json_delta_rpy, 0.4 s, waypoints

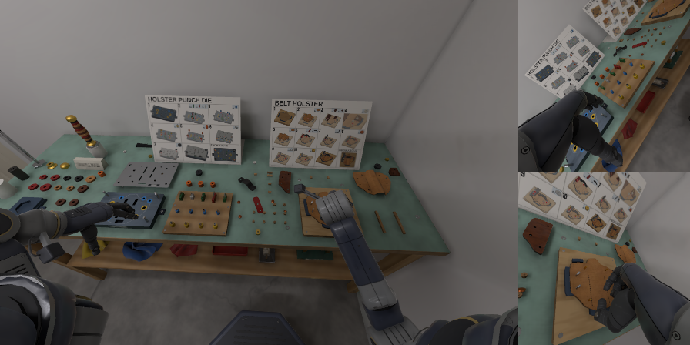R 467 -213 74, 2 -2 -100, 83 -55 3, 8, tips 18 31 106, 18 64 108, 6 44 74, -10 40 66, -21 39 60. L 326 416 152, 0 0 -100, -91 41 0, 96, tips 15 12 123, 21 -106 124, 4 -106 125, -13 -107 122, -28 -104 102. Base. Head 3 48. Camera 111 4 666, 67 3 -74, 5 -100 0

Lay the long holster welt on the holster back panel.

{"right": {"position": {"x": -0.6, "y": 1.9, "z": 11.7}, "rotation": {"roll": 0.8, "pitch": 1.4, "yaw": 0.1}, "thumb": {"thumb_x": 0.0, "thumb_y": 0.6, "thumb_z": -0.5}, "index": {"index_x": -0.2, "index_y": -0.3, "index_z": -0.1}, "middle": {"middle_x": 0.0, "middle_y": 0.0, "middle_z": 0.7}, "ring": {"ring_x": 0.0, "ring_y": 0.0, "ring_z": -0.3}, "little": {"little_x": 0.0, "little_y": 0.4, "little_z": -0.4}}, "left": {"position": {"x": -0.4, "y": 0.6, "z": -0.1}}, "head": {"pan": 0.1, "tilt": 0.0}}
